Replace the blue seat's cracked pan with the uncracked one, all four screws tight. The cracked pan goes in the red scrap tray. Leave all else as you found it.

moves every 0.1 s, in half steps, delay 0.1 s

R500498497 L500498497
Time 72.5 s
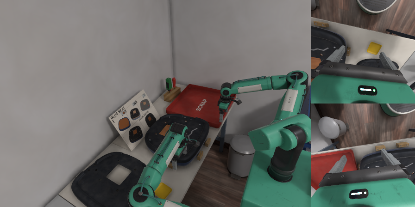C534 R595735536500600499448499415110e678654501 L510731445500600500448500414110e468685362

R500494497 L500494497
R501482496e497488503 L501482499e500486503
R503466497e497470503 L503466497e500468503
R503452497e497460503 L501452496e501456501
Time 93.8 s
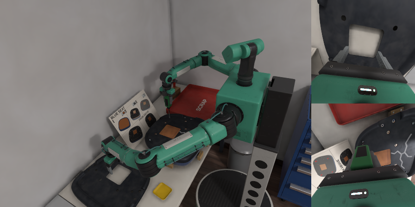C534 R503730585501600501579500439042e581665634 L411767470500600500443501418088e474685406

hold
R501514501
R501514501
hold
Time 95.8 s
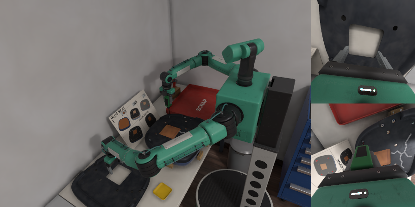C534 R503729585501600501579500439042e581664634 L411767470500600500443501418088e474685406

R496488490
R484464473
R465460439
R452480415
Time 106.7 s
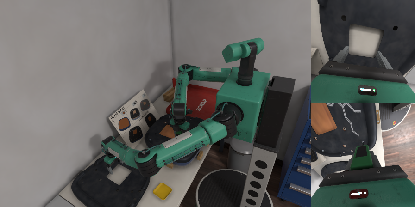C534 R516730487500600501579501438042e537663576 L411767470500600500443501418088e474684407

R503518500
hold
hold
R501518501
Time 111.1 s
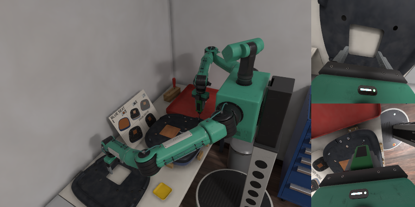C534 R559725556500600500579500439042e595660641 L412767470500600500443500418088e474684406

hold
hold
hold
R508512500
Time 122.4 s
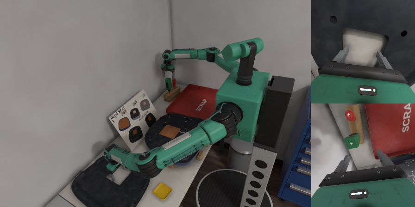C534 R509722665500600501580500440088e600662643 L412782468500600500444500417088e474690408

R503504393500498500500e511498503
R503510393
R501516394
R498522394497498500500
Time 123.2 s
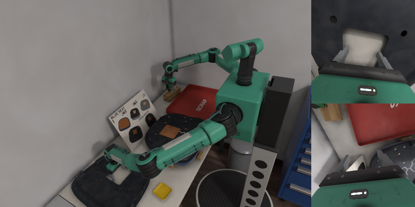C534 R508729622500600500581500442088e600664643 L412781468500600500444500417088e474690408

R496534400
R494532398500498500500e456516482
R496532400499496501500e450510476
R494532398
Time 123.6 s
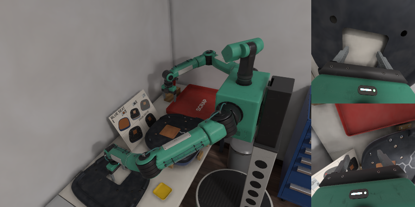C534 R507738597500600500582500443088e589667638 L412781468500600500444500417088e474690408

R496532400
R496532400500498500500
R496532400
R496530400
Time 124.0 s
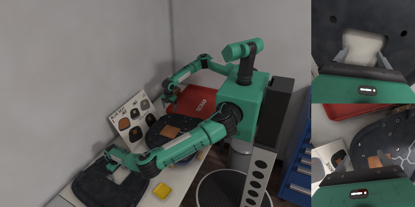C534 R505745576500600501583500444088e577672631 L412782468500600500444500417088e474690408

R496532400499498501500e441518455
R496532400
R496530402499498501500
R497526412
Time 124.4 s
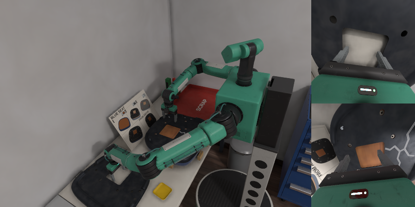C534 R504751556500600500583500445088e567675624 L412782468500600500444500417088e474690408

R498522431500498500500
R499512462
hold
R503498500
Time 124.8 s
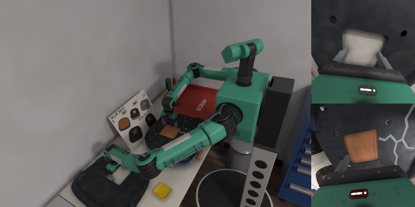C534 R503755544500600501584500446088e559679615 L412782467500600500444500417088e474690408

hold
hold
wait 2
R503500503
hold
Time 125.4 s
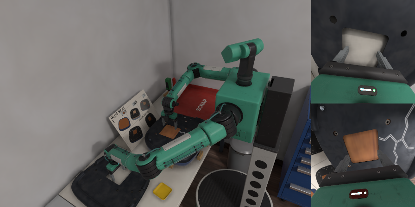C534 R503755544500600500584500446088e559679615 L412782467500600500444500417088e474690408

hold
hold
R501522501
R501546501500498500500 L504498501500500500522
R501550501
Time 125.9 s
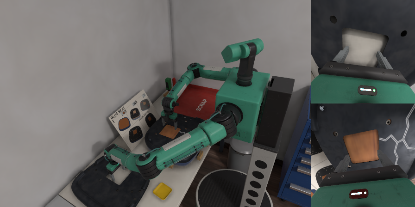C534 R503757544500600500584500446088e559680615 L412781467500600500444500417088e474690408

R501538501
R501528501e499514493
R504522501e500506497
R503512500
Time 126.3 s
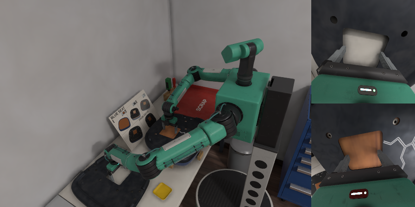C534 R503767545500600500584500447088e559686614 L413782468500600500444500417105e474690408

L501496501
hold
hold
R503502500501500501522
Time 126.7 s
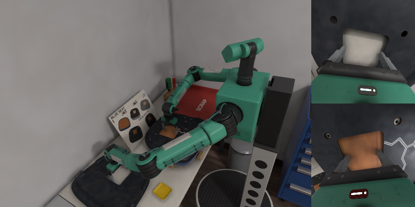C534 R503767545501600500585499447088e559685613 L413782468500600500444500417105e474690408

R503500500
hold
hold
hold
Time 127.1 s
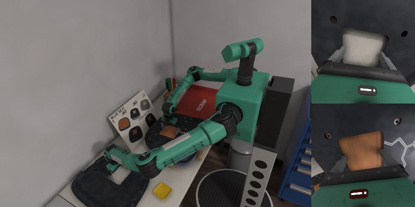C534 R503767545501600500584499447105e559685613 L412782468500600500444500417105e474690408

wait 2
R504498499
R504490499
R503480500
R503470500
R503466500
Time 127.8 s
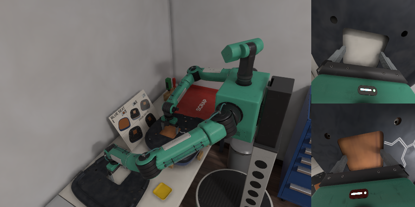C534 R503766545500600500585500447105e559685614 L412782468500600500444500417105e474690408

R503462500
R503458500
R503472500
R503488500
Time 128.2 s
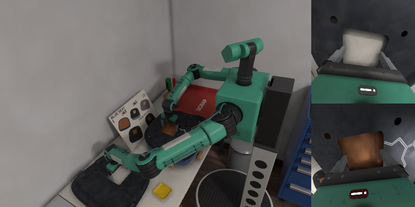C534 R503758544499600501585501447105e559680615 L412782468500600500444500417105e474690408

hold
hold
R521496524
R538496552
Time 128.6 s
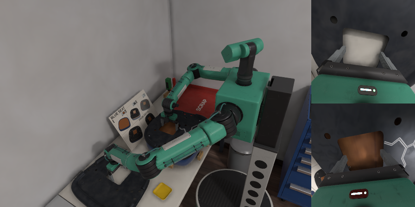C534 R504758546499600501585501447105e561680617 L412782468500600500444500417105e474690408

R551496573e558490558
R560496585e569484563
R561496589
R562496590
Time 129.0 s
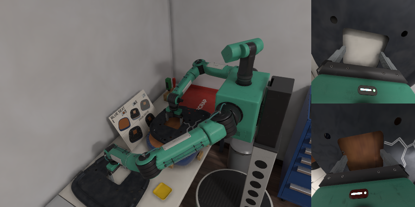C534 R515758564499600501585501447105e576678630 L412782468500600500444500417105e474690408

R562498590
R564498592
R562498590e592488544
R562498590e592482538
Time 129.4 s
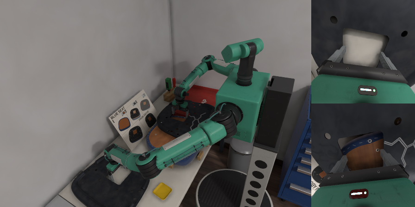C534 R527758581499600500585501447105e591677639 L412782468500600500444500417105e474690408

R564496592e591482531
R564496589
R562496588
R562498590
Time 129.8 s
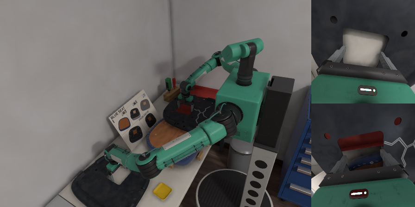C534 R541758603499600500585501447105e618674647 L412782468500600500444500417105e474690408

R562498590
R562496590e583488504
R562496588e579488500
R562496588e572494496
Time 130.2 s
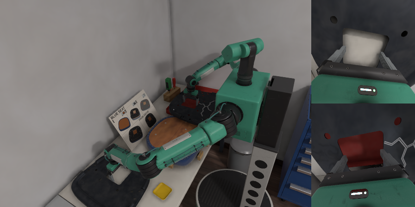C534 R554759622498600500585502447105e639672648 L412782468500600500444500417105e474690408

R564496589e569494493
R562496590499502496500
R562498588
R560506582
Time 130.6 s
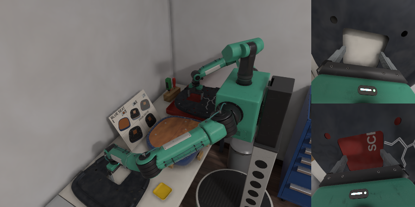C534 R567759642499600500585501448105e655671646 L412782468500600500444500417105e474690408

R541532558
R523554531
R510540510
hold
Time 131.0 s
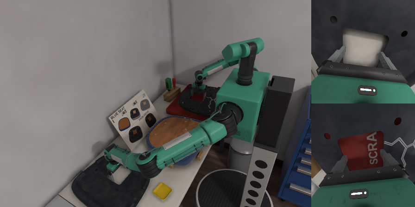C534 R573768651498600500585501447105e658673645 L413782468500600500444500417105e474690408

R501494496
hold
hold
hold
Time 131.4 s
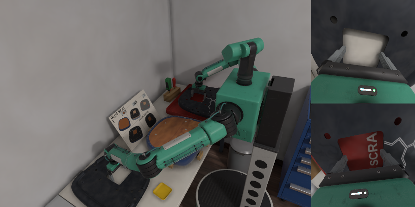C534 R573768651499600500585501447105e658673645 L413782468500600500444500417105e474690408

R501520499
R501542499e467508507
R503546497
R501534499
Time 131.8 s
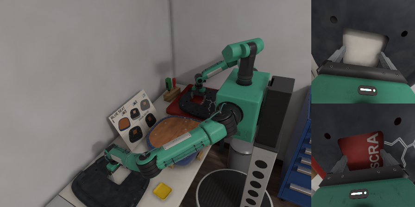C534 R573776651498600501585502447105e655674646 L413782468500600500444500417105e474690408

R503524497
R503514497
R503512497
R503512497
